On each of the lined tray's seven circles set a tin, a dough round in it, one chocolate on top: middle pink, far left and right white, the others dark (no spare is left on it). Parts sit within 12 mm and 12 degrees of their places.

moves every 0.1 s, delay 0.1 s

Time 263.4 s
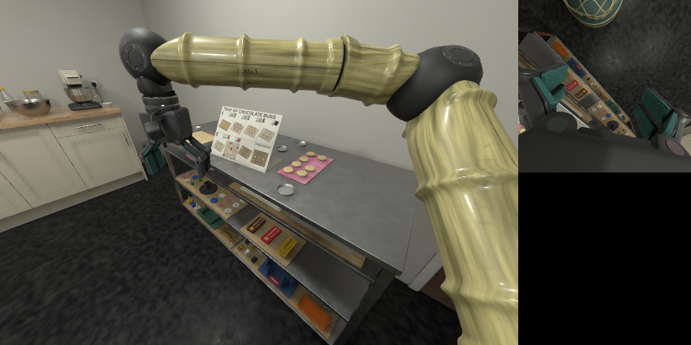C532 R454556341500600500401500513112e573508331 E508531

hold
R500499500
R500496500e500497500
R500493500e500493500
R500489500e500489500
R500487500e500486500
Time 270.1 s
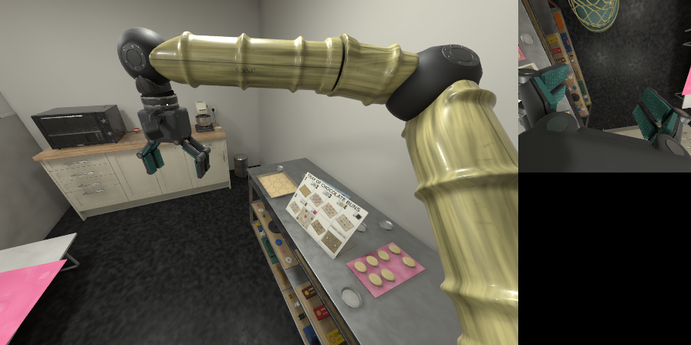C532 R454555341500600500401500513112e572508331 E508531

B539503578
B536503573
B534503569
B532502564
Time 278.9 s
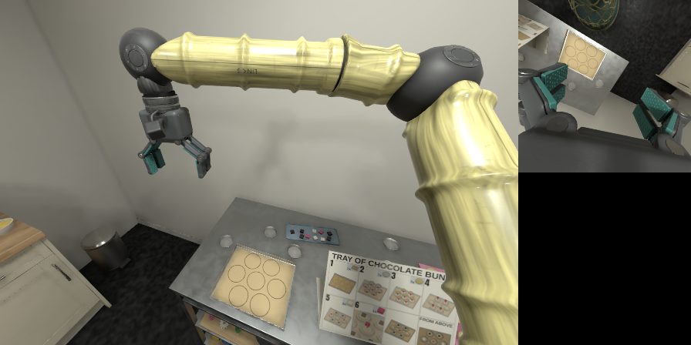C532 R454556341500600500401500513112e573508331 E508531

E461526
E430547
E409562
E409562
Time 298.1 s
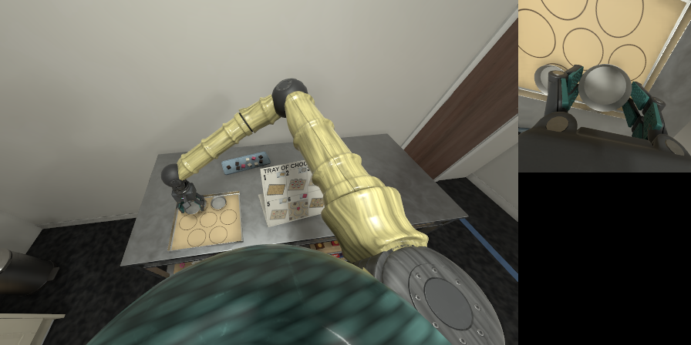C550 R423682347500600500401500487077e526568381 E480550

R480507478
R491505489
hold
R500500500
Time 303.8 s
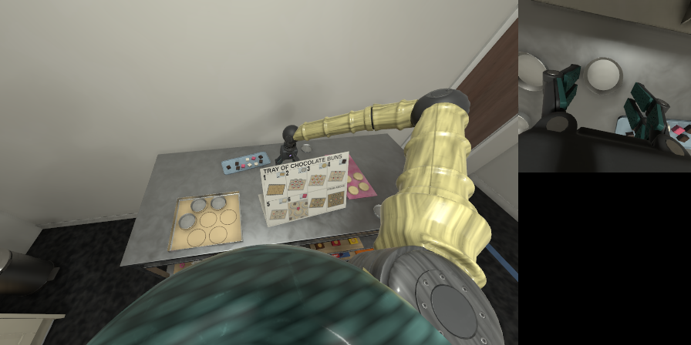C550 R541686416500600500401500487084e627566360 E480550

hold
R502508499500500500510e498499502
R503516498
R502522499
R501524499
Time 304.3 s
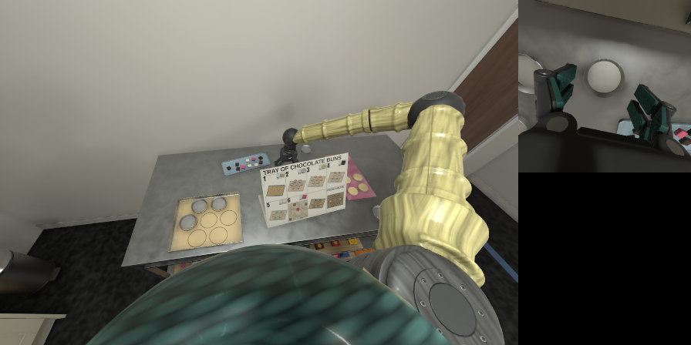C550 R542692415500600500401500487094e626568361 E480550

R500519500500500501500
R501512500
R500505499
hold
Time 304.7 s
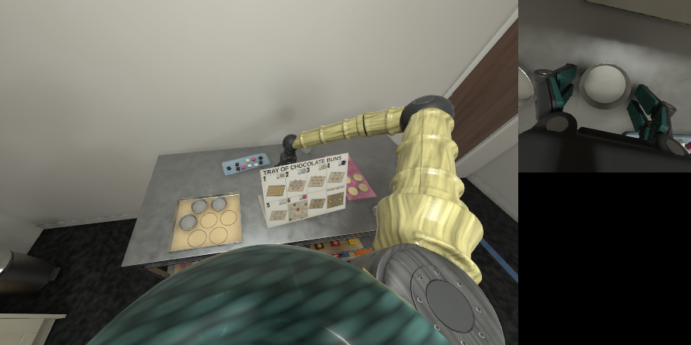C550 R542701415500600500401500487094e624572363 E480550

hold
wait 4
R500499499
hold
hold
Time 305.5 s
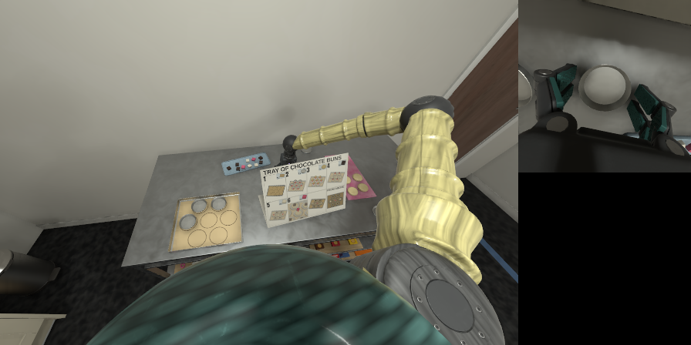C550 R542701415500600500401500487094e624572363 E480550

R500500500
R500500500500500500479
hold
hold
hold
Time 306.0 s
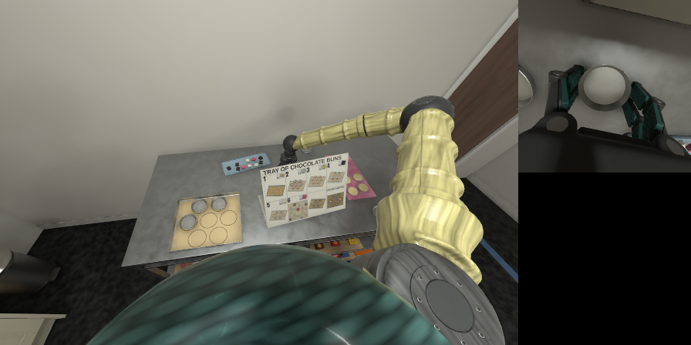C550 R542701415500600500401500487077e624572363 E480550

R499498500
R499488500
R497476499500500499500
R487462496
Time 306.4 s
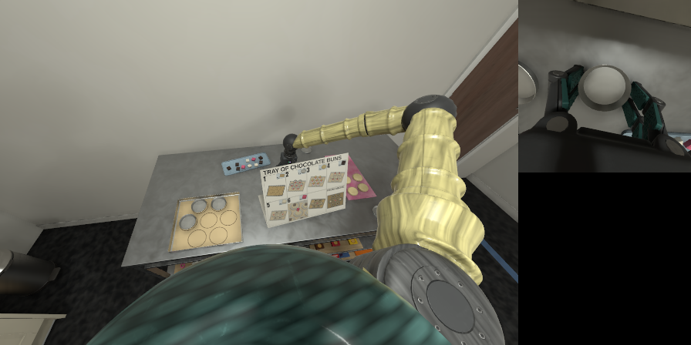C550 R542697415500600500401500487077e625571362 E480550

R475455492
R460461488
R447473485e475489515
R441485484
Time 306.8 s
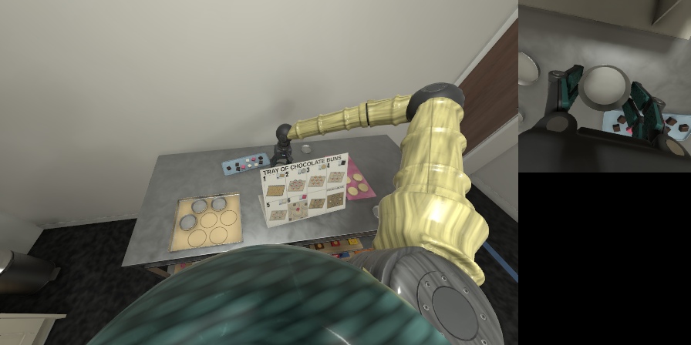C550 R529681412500600500401500487077e623563363 E480550

R439493483
R439497481
R440499479
R440500476e455502518
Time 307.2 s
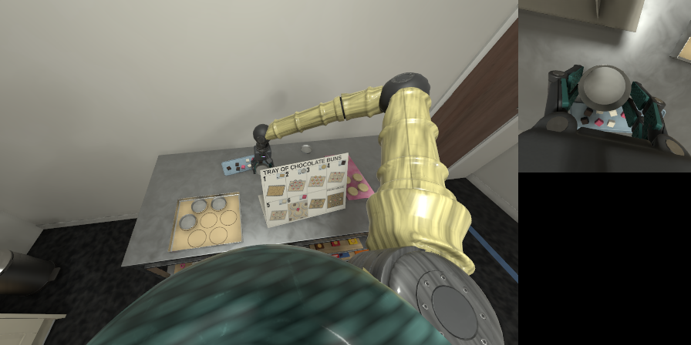C550 R504678404501600500401501487077e605560372 E480550

R442499473
R446500468
R448500463
R452500459
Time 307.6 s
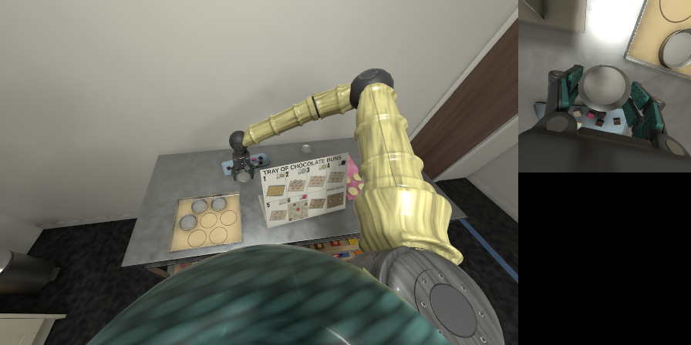C550 R479678391501600500401501487077e584560379 E480550

R456499455e460501507
R460499452e462504506
R462500450
R463502448
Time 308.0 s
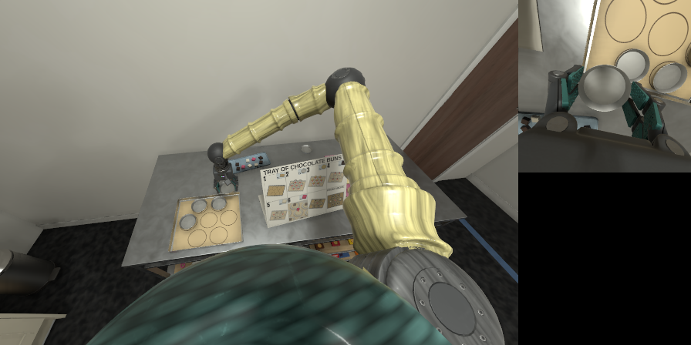C550 R460678372501600500401501487077e566561383 E480550

R465506448
R466509450
R468513454e457516499
R477517467e469517499
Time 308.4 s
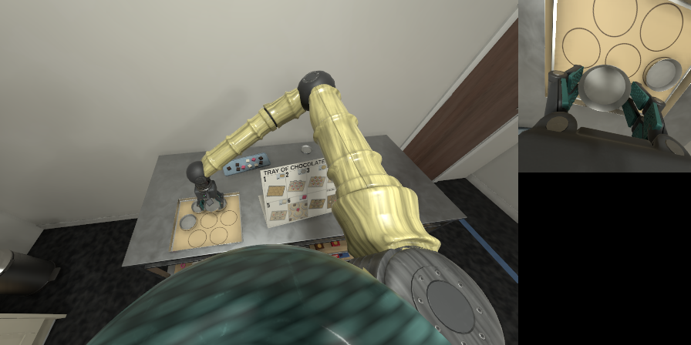C550 R445682350501600500401501487077e546563384 E480550

R487518480e480515499
R495510492
R499504497
hold
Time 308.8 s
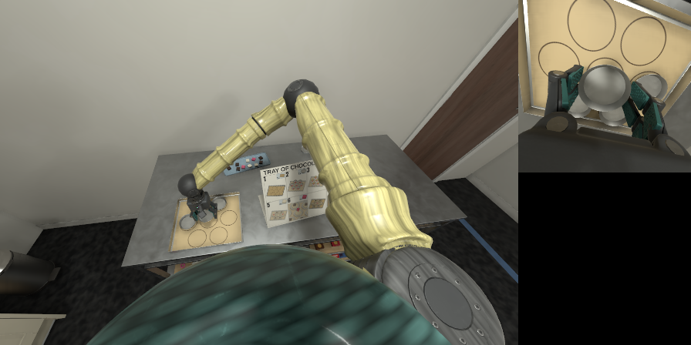C550 R440687342501600500401501487077e535569383 E480550

hold
R500509501
R500518500500499501500
R500523500
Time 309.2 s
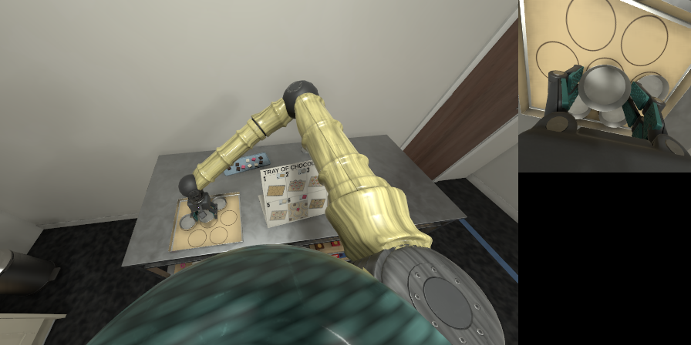C550 R440690342501600500401501486077e535570383 E480550

R500524500
R500519500
R500512500
R500505500
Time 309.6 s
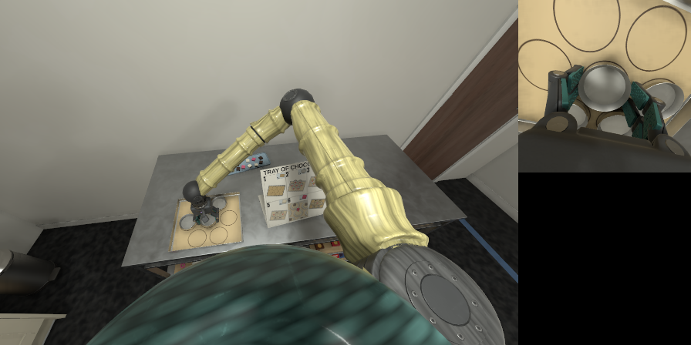C550 R440699342500600500401500486077e533576383 E480550

hold
hold
R500499499500500500510
R500500499500500500507
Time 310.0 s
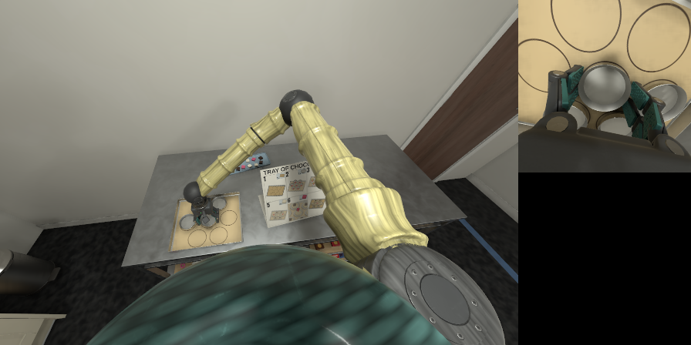C550 R440700342500600500401500486077e533577383 E480550

R500500500
hold
R500497500
R500487501
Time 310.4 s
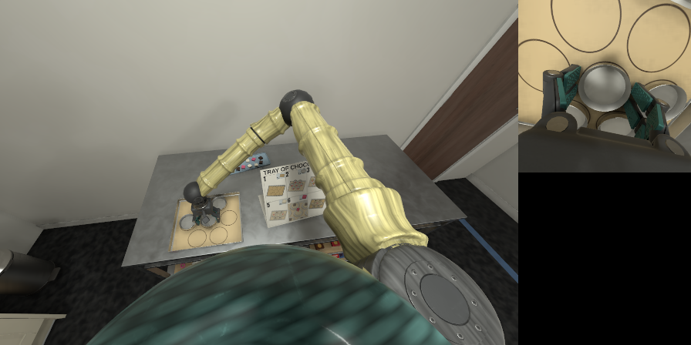C550 R440700342500600500401500486084e533577383 E480550

R502475504e509485501
R510463514e522476502
R520458527500500499500e534470502
R529467541e546474502
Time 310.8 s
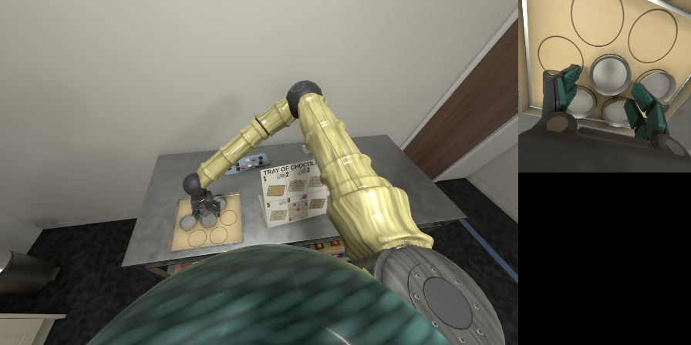C550 R443687347500600500401500486084e538570383 E480550

R534479549e549483500
R537490554e551490499
R538497554
R539498555
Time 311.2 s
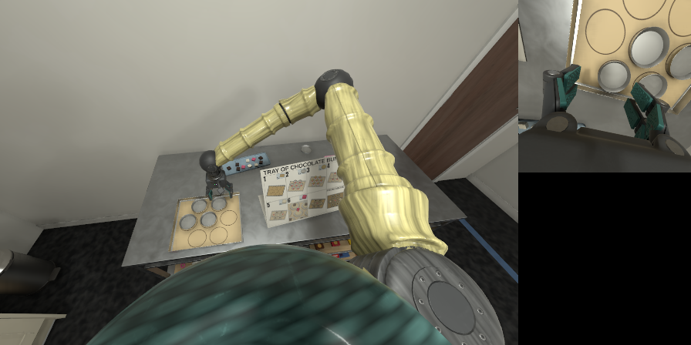C550 R458680368500600500401500486084e558563383 E480550

R539500553
R541500552e542501493
R544500550
R548500545
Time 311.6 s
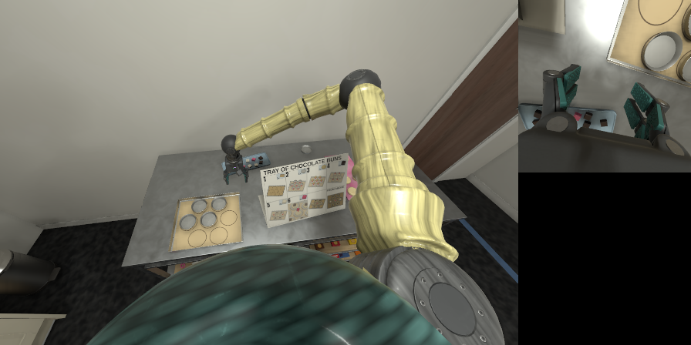C550 R476679391500600500401500486084e577561381 E480550

R552499540
R556499535
R558499530e545502484
R561500524e548505481
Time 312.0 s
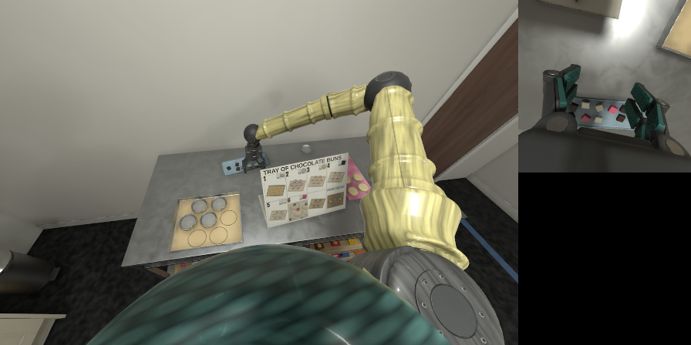C550 R499679408500600500401500486084e595561376 E480550

R563500519e546502479
R564500517e545501477
R564499515
R564499515
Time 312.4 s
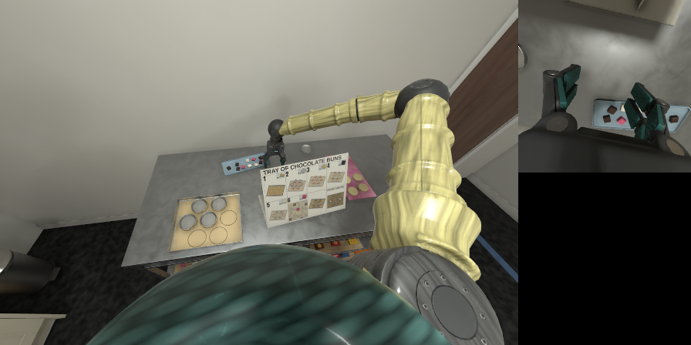C550 R526679416500600500401500486084e616563367 E480550

R564500515
R563502515
R563504515
R561509514e528510477
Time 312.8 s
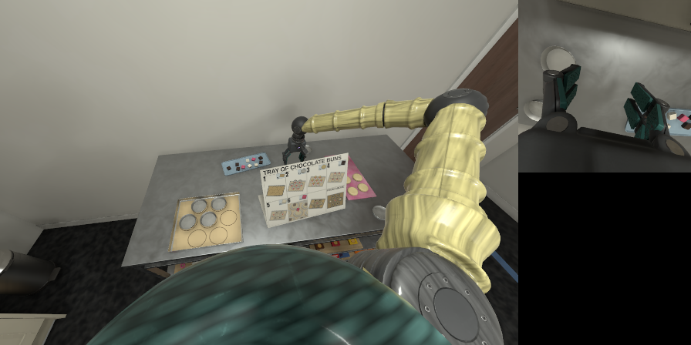C550 R555680423500600500401500486084e633564356 E480550

R556514513
R541519509
R524519506
R509513502
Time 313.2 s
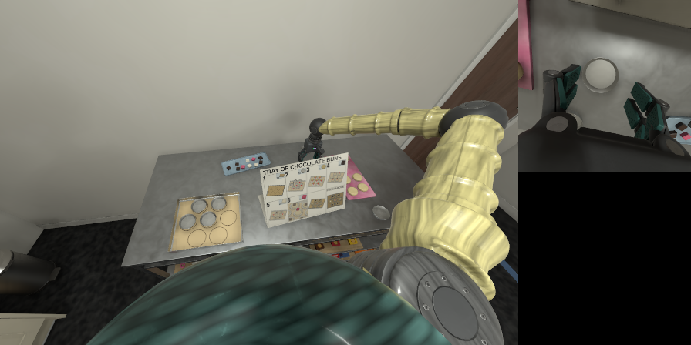C550 R576686428500600499401499486084e642568348 E480550

hold
hold
hold
hold
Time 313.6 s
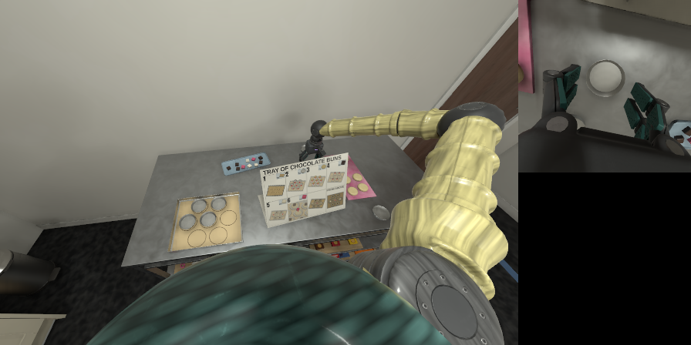C550 R577688428500600500401500486084e642569348 E480550

hold
R500501500
R499500500
hold
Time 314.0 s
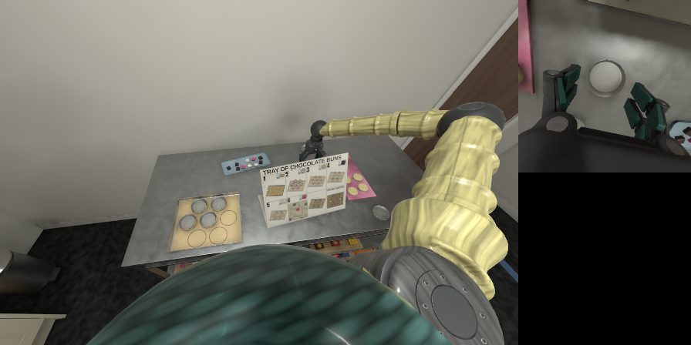C550 R577689428500600500401500486084e642569348 E480550

hold
hold
hold
R499507500501500500510
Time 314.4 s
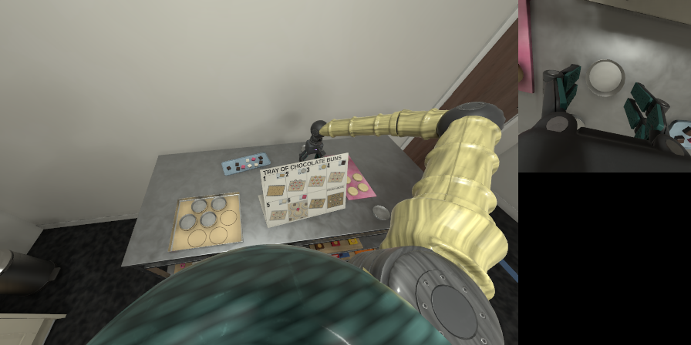C550 R577689428500600500401500486084e642569348 E480550

R499516500
R499522500
R499523500
R499518500
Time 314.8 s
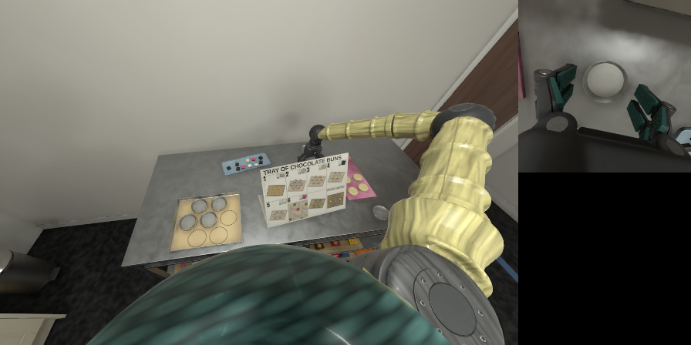C550 R577696429500600500401500486094e640571350 E480550

R499511499
R499504500
hold
hold
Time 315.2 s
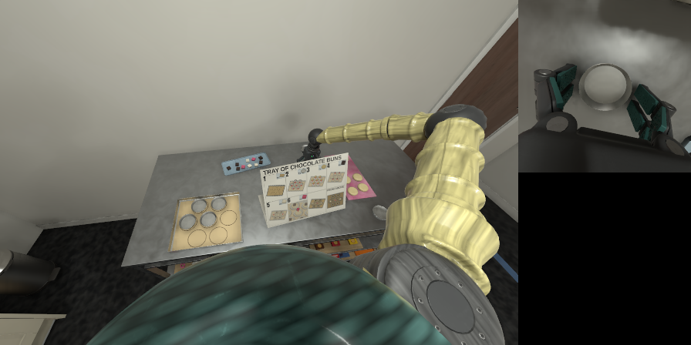C550 R577701429500600500401500486094e638573352 E480550

hold
hold
R499499499
R499498498
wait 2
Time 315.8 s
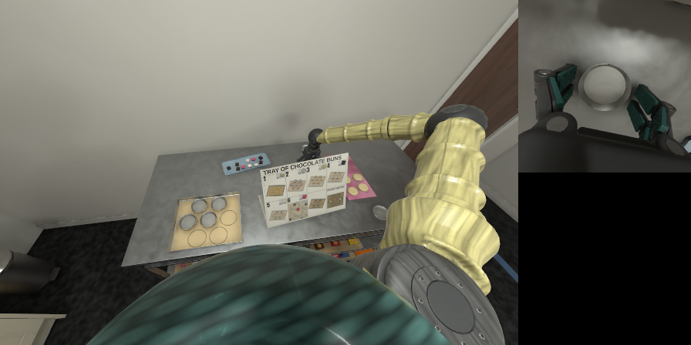C550 R577700428500600501401500486094e638573352 E480550

hold
R500500500500500500479
hold
hold
hold
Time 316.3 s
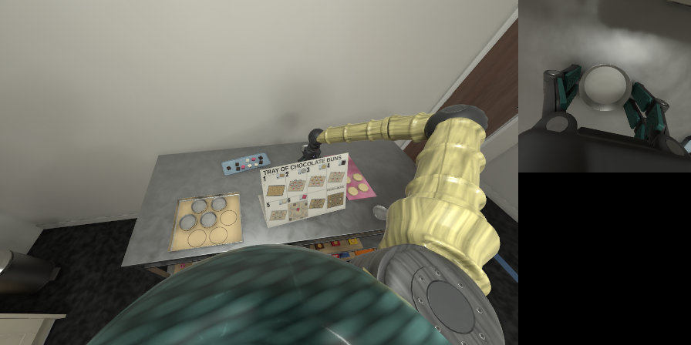C550 R577700428500600501401500486077e638573352 E480550

R498492500
R498480499
R491466497
R478454493
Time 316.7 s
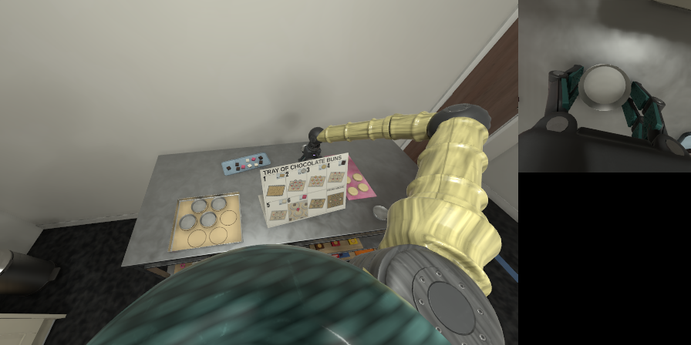C550 R577697428500600501401500486076e639571350 E480550

R462456488e499486500
R447468484e489489509
R438481481499500500500
R435491480
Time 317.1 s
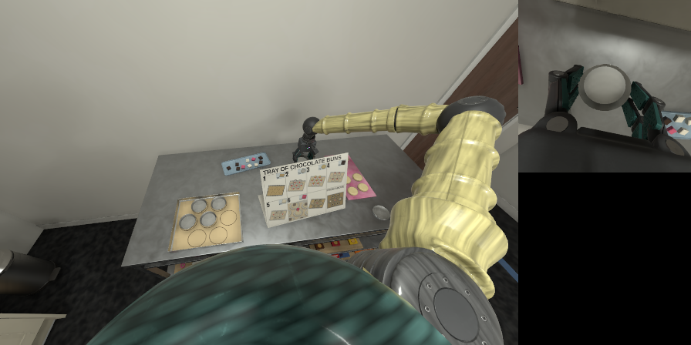C550 R562680424500600501401500486076e639565351 E480550

R435497479
R435499479
R435499479e462497525
R435499480e459500525
